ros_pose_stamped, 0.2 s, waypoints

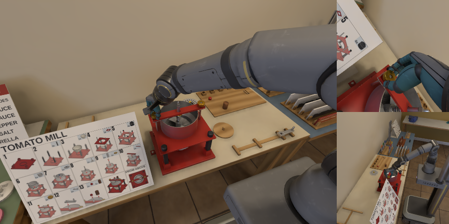R 461 313 1009, 0 1 -100, 97 25 1, 19, tips 11 23 104, 17 56 105, 3 54 104. Base. Camera 40 370 1409, 71 -18 -68, -30 -95 -6
pose: {position: {x: 0.4612, y: 0.3126, z: 1.0092}, orientation: {x: -0.612, y: -0.791, z: -0.007, w: 0.004}}
gripper: {position: 0.0193}
thumb: {thumb_x: 0.0113, thumb_y: 0.0231, thumb_z: 0.1039}
index: {index_x: 0.0169, index_y: 0.0556, index_z: 0.1051}
middle: {middle_x: 0.0033, middle_y: 0.0544, middle_z: 0.1044}
base: {forward: 0.0000, left: 0.0000, turn_left: 0.000}

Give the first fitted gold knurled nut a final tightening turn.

pose: {position: {x: 0.4619, y: 0.3127, z: 1.0092}, orientation: {x: -0.635, y: -0.773, z: -0.006, w: 0.003}}
gripper: {position: 0.0048}
thumb: {thumb_x: 0.0215, thumb_y: 0.0501, thumb_z: 0.0928}
index: {index_x: 0.0166, index_y: 0.0376, index_z: 0.0987}
middle: {middle_x: 0.0034, middle_y: 0.0474, middle_z: 0.1024}
